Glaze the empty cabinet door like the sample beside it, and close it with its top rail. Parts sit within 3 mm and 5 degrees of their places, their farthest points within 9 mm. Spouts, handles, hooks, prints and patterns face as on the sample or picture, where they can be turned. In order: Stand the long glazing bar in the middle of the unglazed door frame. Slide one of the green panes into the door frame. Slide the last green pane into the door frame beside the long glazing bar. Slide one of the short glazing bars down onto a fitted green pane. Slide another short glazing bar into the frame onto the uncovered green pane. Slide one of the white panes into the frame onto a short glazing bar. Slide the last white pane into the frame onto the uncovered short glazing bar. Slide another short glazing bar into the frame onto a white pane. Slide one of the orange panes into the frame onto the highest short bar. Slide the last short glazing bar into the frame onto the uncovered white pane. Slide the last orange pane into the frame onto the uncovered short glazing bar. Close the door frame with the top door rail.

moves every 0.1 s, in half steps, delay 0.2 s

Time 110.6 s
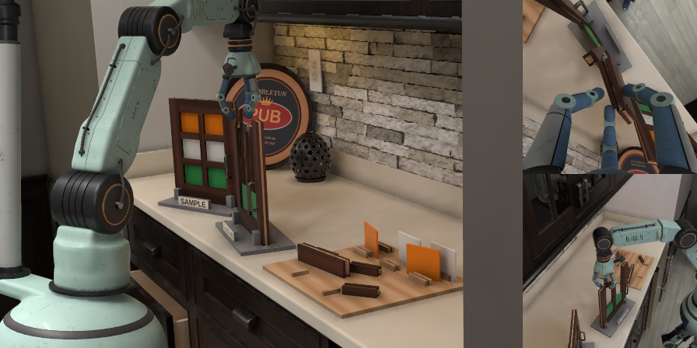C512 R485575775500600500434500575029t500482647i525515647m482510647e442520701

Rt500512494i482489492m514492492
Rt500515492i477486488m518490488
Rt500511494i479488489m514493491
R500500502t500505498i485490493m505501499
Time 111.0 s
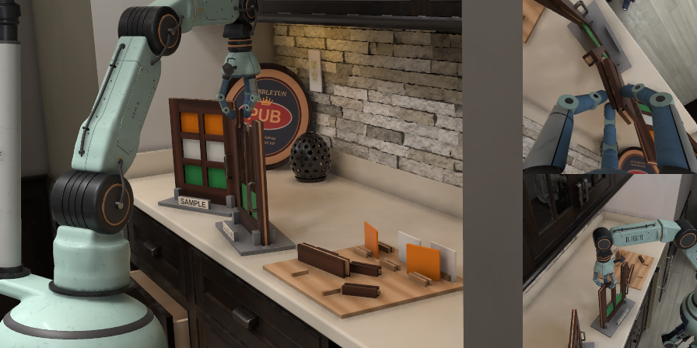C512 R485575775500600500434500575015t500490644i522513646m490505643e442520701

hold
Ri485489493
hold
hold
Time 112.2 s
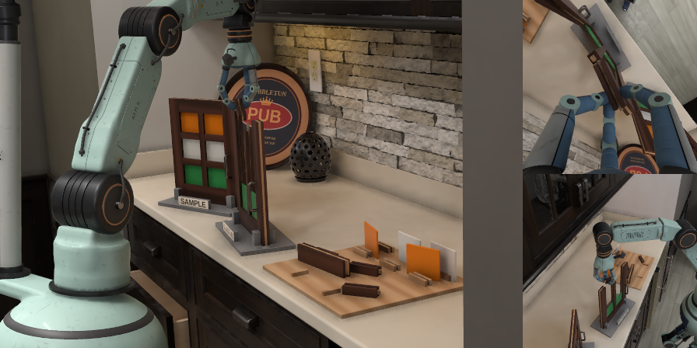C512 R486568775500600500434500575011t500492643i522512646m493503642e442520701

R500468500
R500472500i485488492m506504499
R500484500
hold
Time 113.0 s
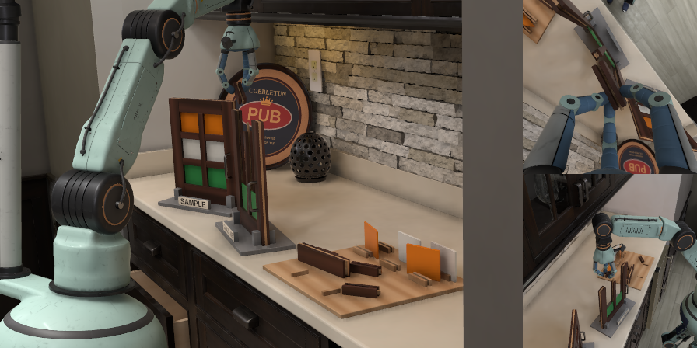C512 R486559774500600500434500575011t500492643i522512646m493503642e444522703

hold
R497504524i486490493m506500497
R492510545
R489514555
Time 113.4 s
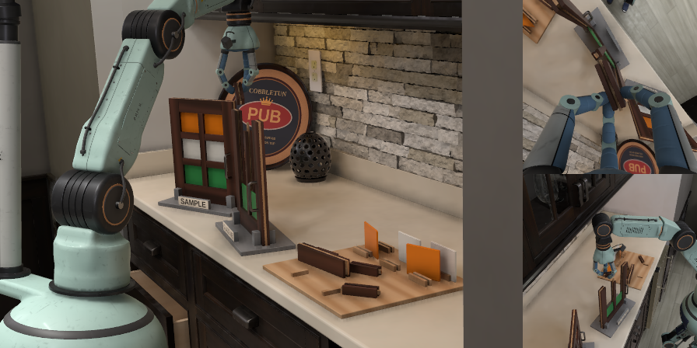C512 R486559774500600500434500575011t500491644i521513646m493502642e444522703

R487512555
R490512553i486489493m507500497
R490512551
R491512539t500507496i484488491m509499495
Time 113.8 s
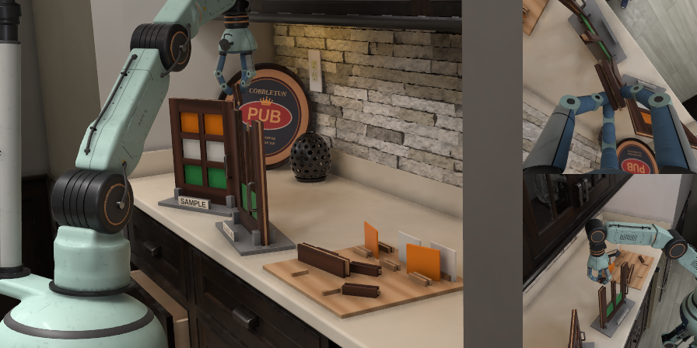C512 R483561785500600500434500575011t500492644i522513646m493502642e446531714

R493508521t500509495i482487490m510498494
R499502504t500507496i484488491m508499496
R500500498500500500500t500505498i486489493m506500498e499498498
Re499492496
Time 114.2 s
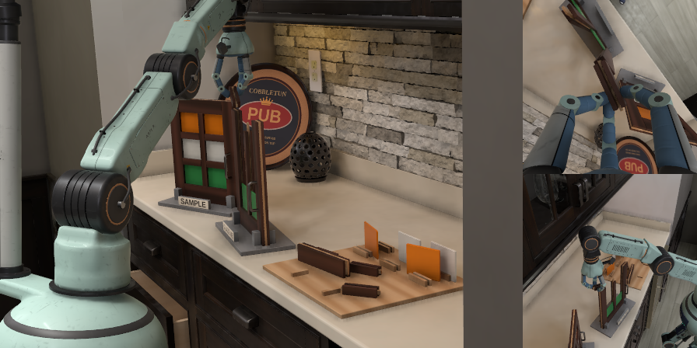C512 R482564793500600500434500575011t500492643i522512646m493502642e449547727

hold
hold
R500506500
R497514497
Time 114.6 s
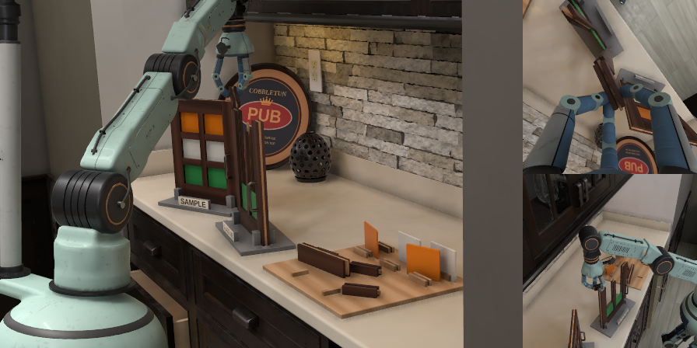C512 R482564793500600500434500575011t500491644i522512646m493502642e449547726

R494518499
R496516501t500507496i484488492m508499496
R499518506t500506497i486490493m507501497
R501518506t500505497
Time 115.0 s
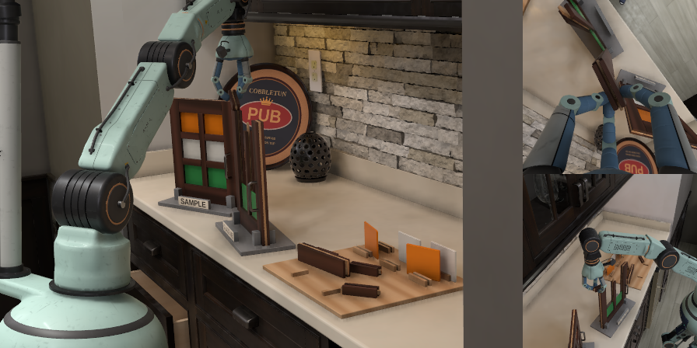C512 R481566793500600500434500575011t500492644i522512646m493502642e447539721

R499518504i485490493
R500514502i485491493
R501500494
R506486483
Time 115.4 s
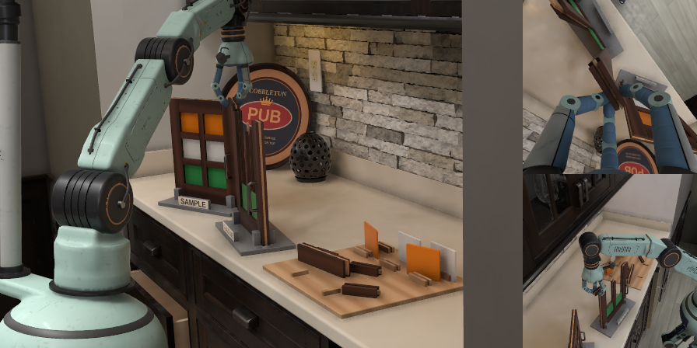C512 R481570794500600500434500575011t500492643i523511646m493503642e446537720

R510486465500496500500
R513494452
R513498445502494500500
R512500447500494500500t500507496i482491491m508499495
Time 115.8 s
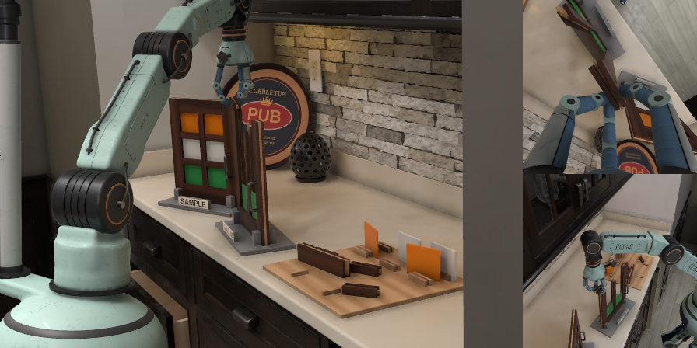C512 R482569790500600500433500575011t500492643i523511646m493503642e445533716

R512500447500494500500t500506497i483492492m507499496
R513500452500494500500t500505497m506500497
R509500469t500506497m507500497
R502500490t500505498i484492493m506500498
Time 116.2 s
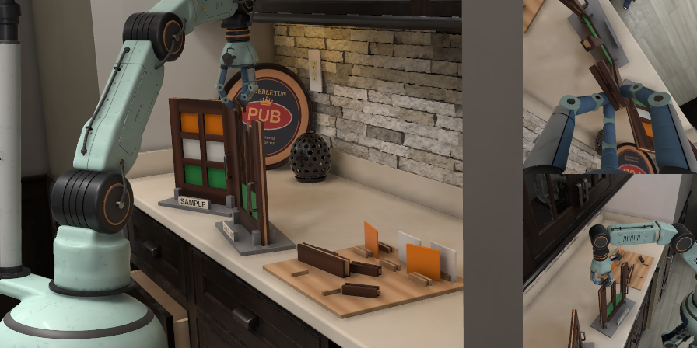C512 R485569779500600501430499572011t500492643i523511646m493503642e443522704

hold
Rt500505497
hold
hold
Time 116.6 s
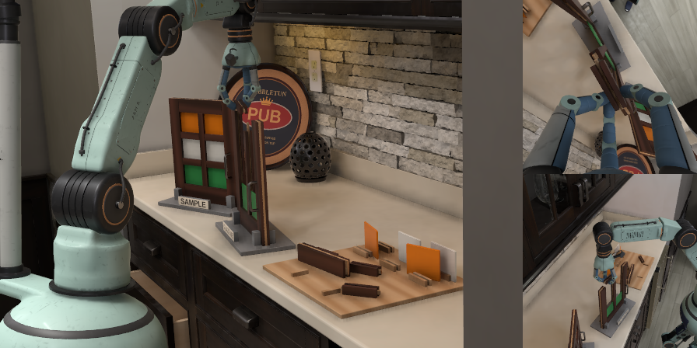C512 R486569775500600501429499571011t500492644i522512646m493503642e442520701

hold
hold
hold
R501502502493498503500
R501504504487494503500
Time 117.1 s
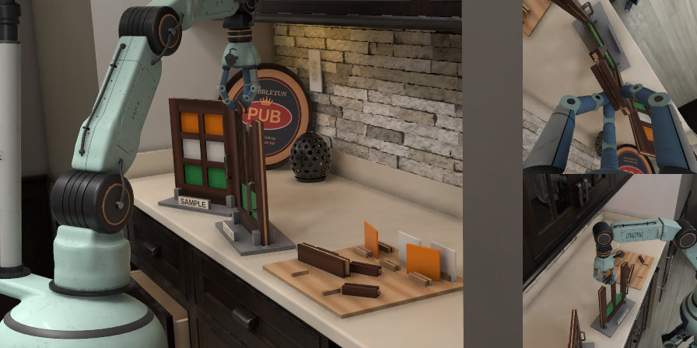C512 R486569775500600500429500571011t500492643i522512646m493503642e442520701

R503506507486492505500
R501506506486494507500
R499506504486494507500m507501497
R499506504486494505500
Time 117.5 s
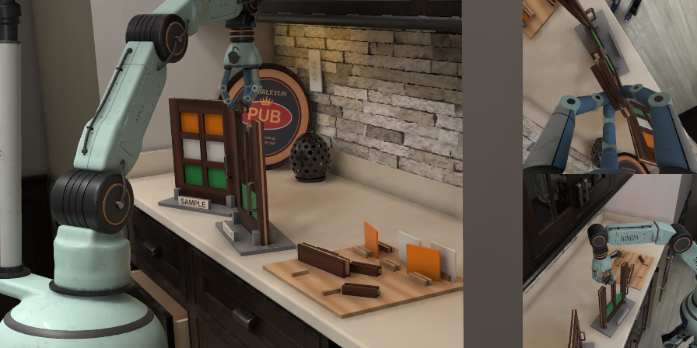C512 R486570775497600492426503568011t500492643i522512646m493503642e445524706

R500504502491496504500
hold
hold
R500498500
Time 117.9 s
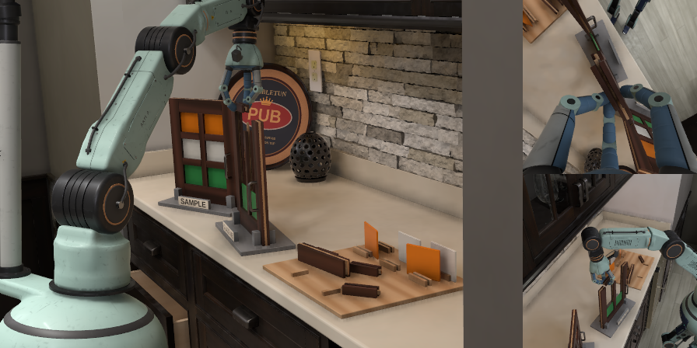C512 R486571776494598484424506565011t500492643i522512646m493503642e448531713

hold
hold
hold
hold
R500506500
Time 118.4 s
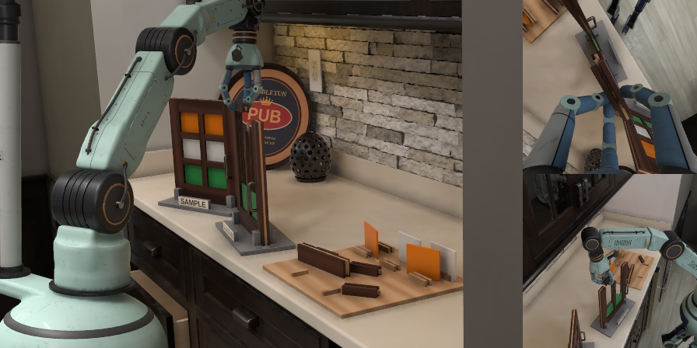C512 R486571776494598484424506565011t500492643i522512646m493503642e448531713

R500512502
R499516504
R499518506
R499520506
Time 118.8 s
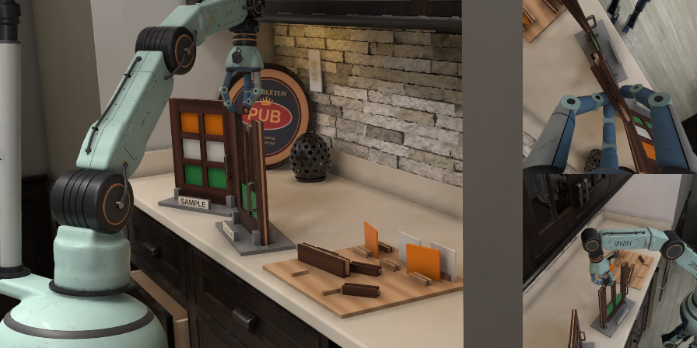C512 R486572776494598484424506565011t500492643i522512646m493503642e448531713

R499520504t500506497i483491492m508501497
R500516502t500508496i480491491m509500496
Rt500509495i478489489m511499494
Rt500510494i477489488m512499493
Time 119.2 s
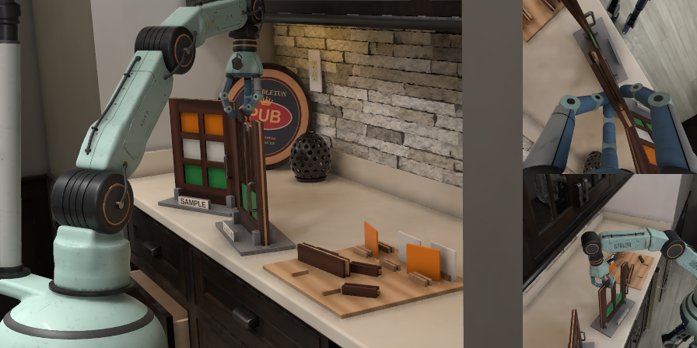C512 R486576777494598484424506565011t500492643i523511646m493502642e448531713

hold
Rm512499494
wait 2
R499502504500498500500
R499502504500496500500
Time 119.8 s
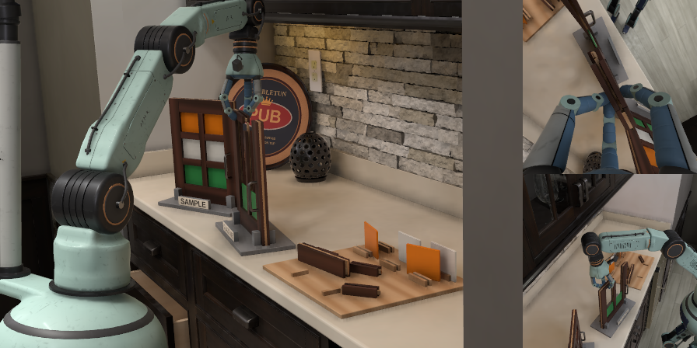C512 R486576777494598484424506565010t500492643i522511646m493502642e448531712

R499506504500496500500
R499510504
R499516504
R499518504
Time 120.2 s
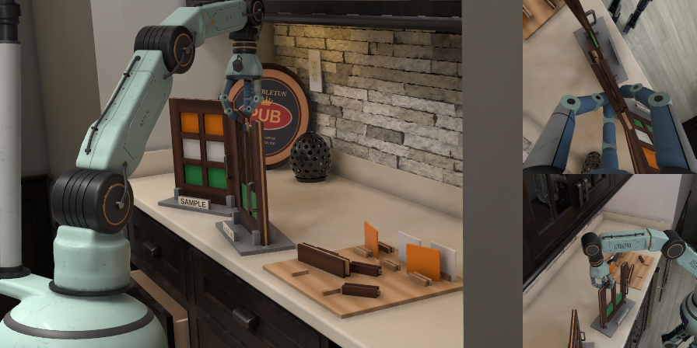C512 R486577777494598484423506563010t500492643i522511646m494502642e448531713

R500514502
hold
hold
hold
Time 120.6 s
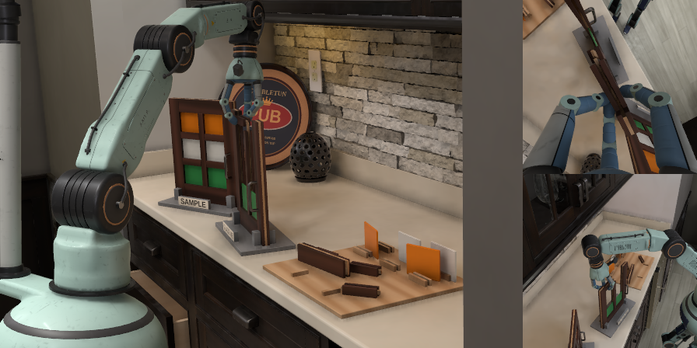C512 R486579777494598484423506563010t500493643i523511646m494502642e447530712

hold
hold
Rt500509495i476491488
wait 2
R500504502500502500500
R500504502500504500500
R498508501
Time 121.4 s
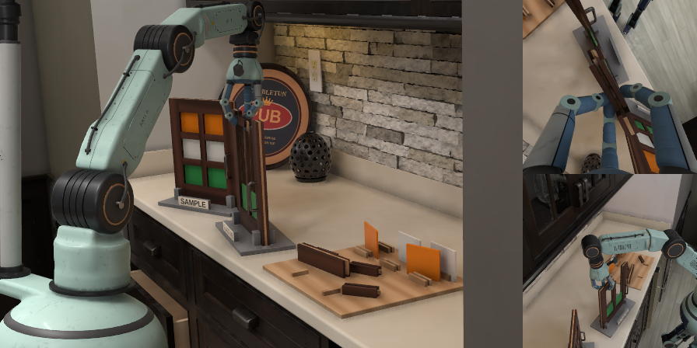C512 R486579777494598484423506563010t500493643i523511646m494502642e447530712

R498514501
hold
hold
hold
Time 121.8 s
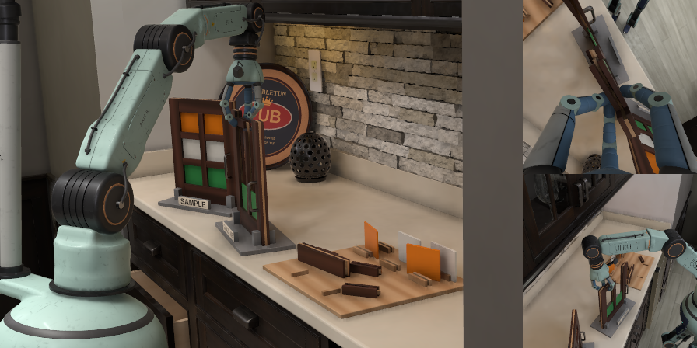C512 R486581777494598484424506564010t500493643i523511646m494503642e447530712

hold
hold
Ri475492488
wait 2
R500504502500504500500
R498504501500506500500
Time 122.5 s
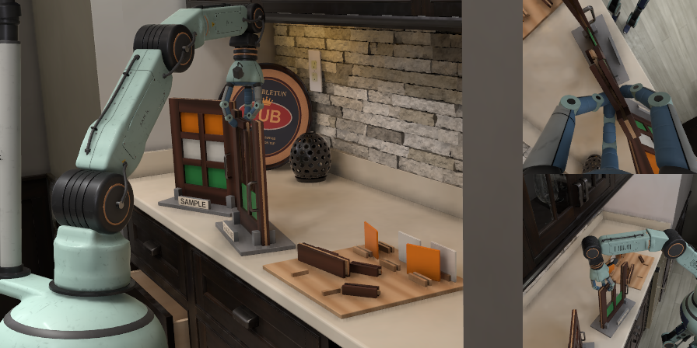C512 R486581777494598484424506564010t500493643i522512646m494503642e447530712

R498508501
R498512501
R498514501
R498514501
